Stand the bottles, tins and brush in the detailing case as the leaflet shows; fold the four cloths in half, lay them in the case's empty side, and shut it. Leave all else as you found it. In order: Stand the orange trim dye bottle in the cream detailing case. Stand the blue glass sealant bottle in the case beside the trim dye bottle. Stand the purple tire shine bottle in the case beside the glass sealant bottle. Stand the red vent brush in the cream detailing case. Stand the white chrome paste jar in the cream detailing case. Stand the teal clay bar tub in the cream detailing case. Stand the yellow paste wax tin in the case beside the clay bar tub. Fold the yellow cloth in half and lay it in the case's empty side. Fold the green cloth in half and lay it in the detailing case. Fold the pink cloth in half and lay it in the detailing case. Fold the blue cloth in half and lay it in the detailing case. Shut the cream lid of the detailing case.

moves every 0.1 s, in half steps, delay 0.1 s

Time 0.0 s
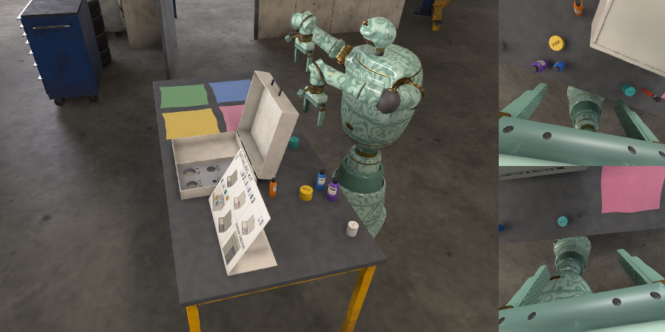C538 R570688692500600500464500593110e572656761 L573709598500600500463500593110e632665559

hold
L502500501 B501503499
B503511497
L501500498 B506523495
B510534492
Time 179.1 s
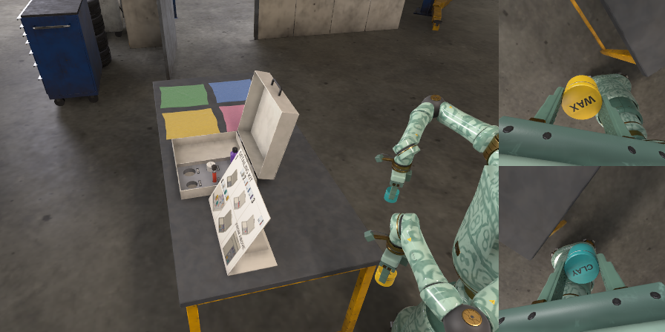C538 R647752523500600500542500591048e694683576 L609751428500600500563500578057e615700356

B508562438
B508564437
B509565436
B509566435
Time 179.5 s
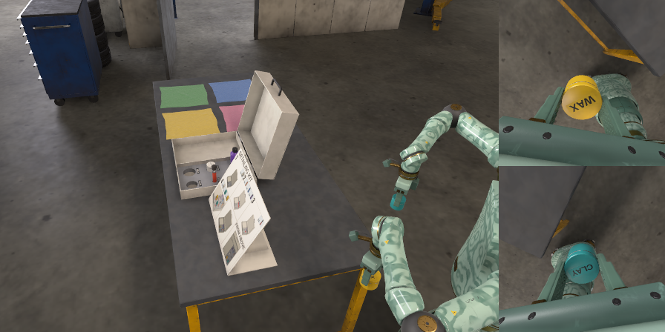C538 R650752512500600500558500582048e706683555 L595751425500600500576500565057e587700353

B509566435
B508565436
B508564437
B508562438
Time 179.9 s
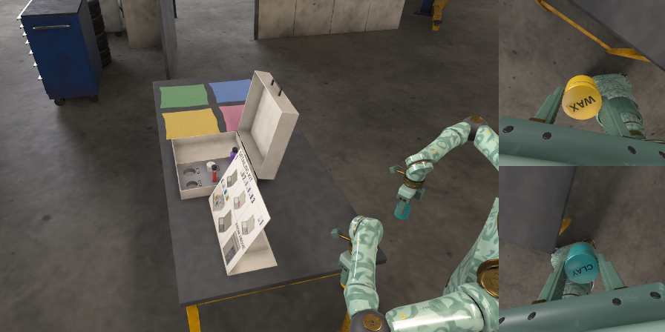C538 R650752502500600500571500571048e712683538 L582751425500600500586500551057e566700355

B508560440
B507557444
B507554448
B506549452
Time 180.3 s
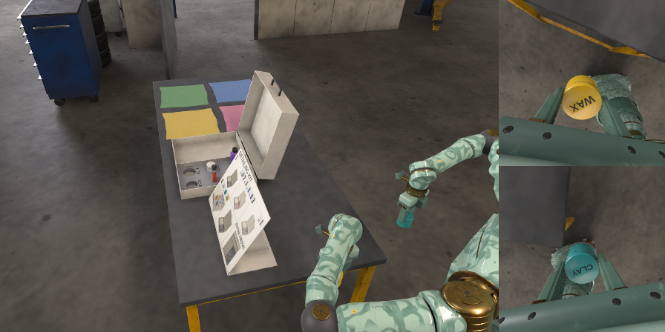C538 R648752490500600500583500556048e716683511 L566752428500600500594500534057e534700363

B505544456
B504539461
B503534467
B503528473
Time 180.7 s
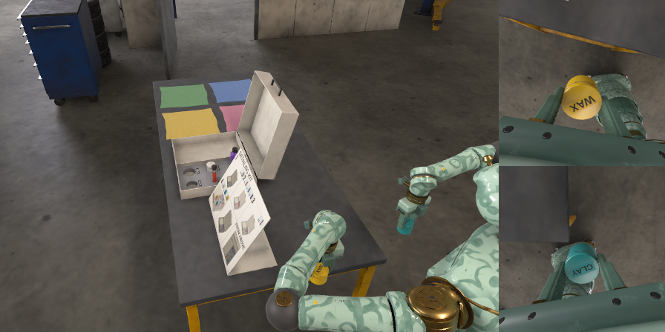C538 R646752483500600500589500546048e716683499 L558752431500600500597500523057e521700369

B502522478
B501516485
B501509491
hold
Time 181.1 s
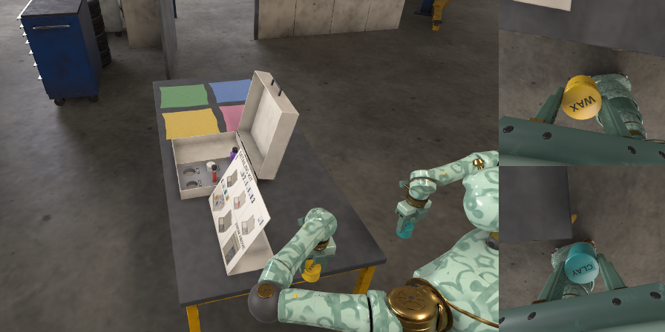C538 R644752479500600500592500540048e715683489 L552752433500600500599500516057e512700374

B500503498
B500508497
B500514495
B500519493
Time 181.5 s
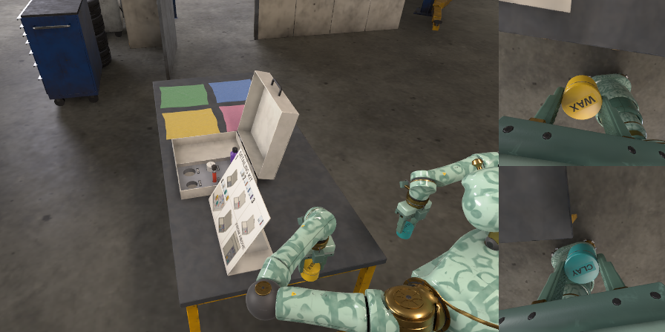C538 R643752478500600500592501539048e713683487 L551751433500600500599500515057e509700374

B500523490
B500528488
B500532486
B500537485
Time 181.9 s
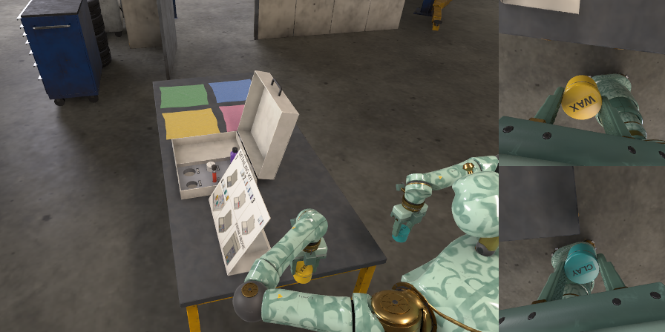C538 R638752474500600500593500537048e709683482 L545751431500600500599500513057e502700373

B501540483
B501545481
B501548480
B501552479
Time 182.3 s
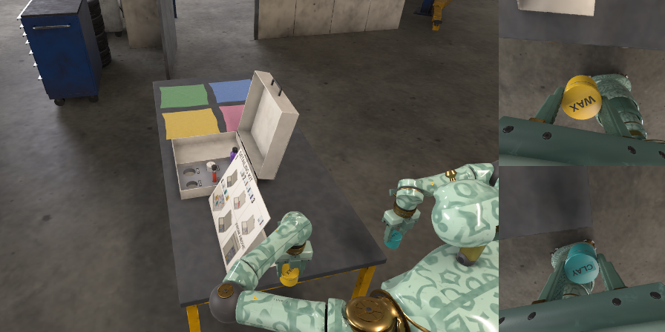C538 R628752467500600500595500532048e699683471 L533751429500600500600500508057e487700373

B501554477
B501557476
B501559475
B502562474
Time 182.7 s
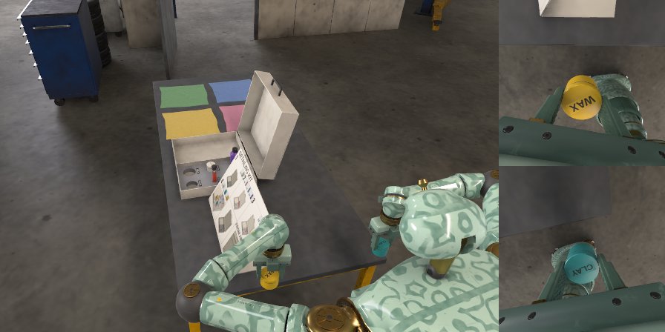C538 R614752458500600500597500526048e686683458 L517751426500600500600500501057e468700373

B502563474
B502564474
B501565473
B501565473
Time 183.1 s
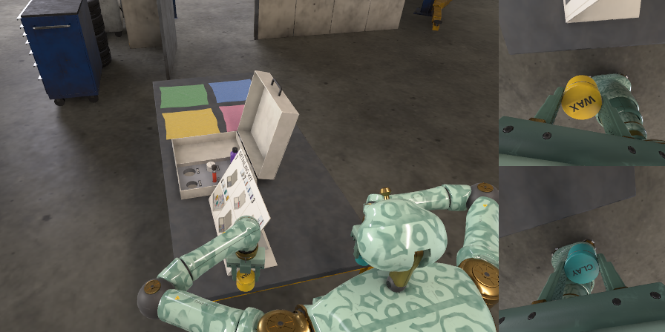C538 R595752447500600500599500517048e664683439 L495751424500600500600500493057e438700376

B502566472
B502565473
B502564473
B501563473
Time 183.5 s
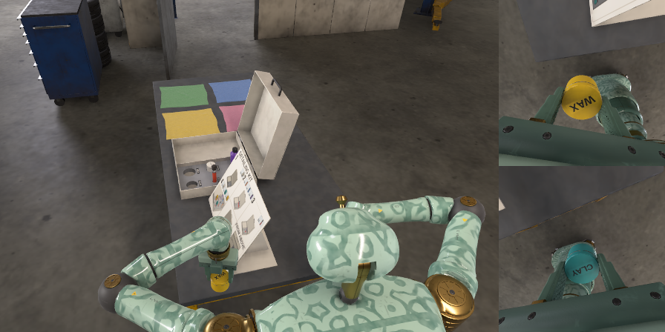C538 R576752439500600500600500509048e644683426 L475752424500600500599500485057e415700381

B501562474
B501560475
B501557476
B501555477
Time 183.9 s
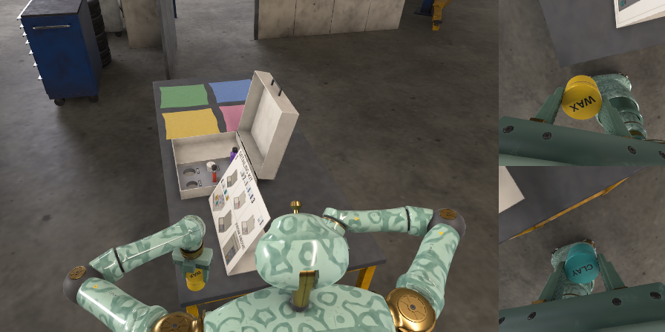C538 R558752433500600500600500502048e626683414 L456751425500600500597500477057e393700387

B501552479
B501548480
B501545481
B501542482
